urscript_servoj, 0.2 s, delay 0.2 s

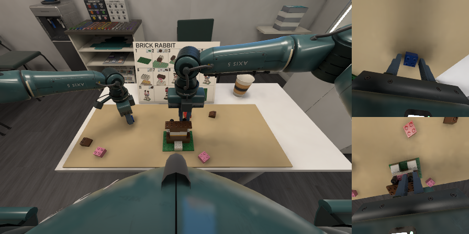R joints 101 20 -102 102 -82 81 80, 413 -32 858, 0 -1 -100, 1 -100 1, 15. L joints 91 42 -109 91 -89 72 -15, 495 221 762, -1 0 -100, 90 44 0, 46. Torso joints 289. Base. Head 0 49. Camera 107 0 1214, 66 0 -75, 0 -100 0
servoj([1.7575, 0.3540, -1.7780, 1.7855, -1.4314, 1.4060, 1.3905]) # right
rq_move(221) # right
servoj([1.5928, 0.7321, -1.9009, 1.5901, -1.5578, 1.2614, -0.2633]) # left
rq_move(148) # left
set_torso([0.289])
set_base([0.000, 0.000, 0.0000])
set_head([0.0012, 0.8552])

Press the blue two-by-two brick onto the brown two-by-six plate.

servoj([1.7491, 0.3652, -1.7823, 1.7948, -1.4395, 1.3951, 1.3869]) # right
rq_move(255) # right
servoj([1.5881, 0.7305, -1.9025, 1.5910, -1.5667, 1.2536, -0.2589]) # left
rq_move(252) # left
set_base([0.000, 0.000, 0.0002])
set_head([-0.0003, 0.8552])
